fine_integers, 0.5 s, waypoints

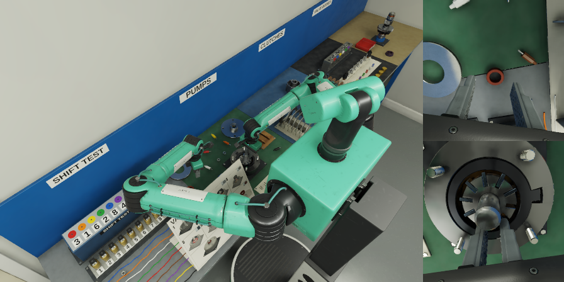R 465 -173 71, 0 0 -100, 100 5 0, 16. L 546 133 140, 0 0 -100, -94 34 0, 45. Base. Camera -68 572 1273, 47 -42 -77, -69 -73 -2
46497,-17307,7104,-21621,-22770,-28,1605,54621,13330,13979,-18022,25698,6,4539,0,0,0

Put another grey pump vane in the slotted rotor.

44317,-16904,17107,-19654,-24492,4,1605,54579,13323,14016,-18018,25696,3,4539,8,-22,-4
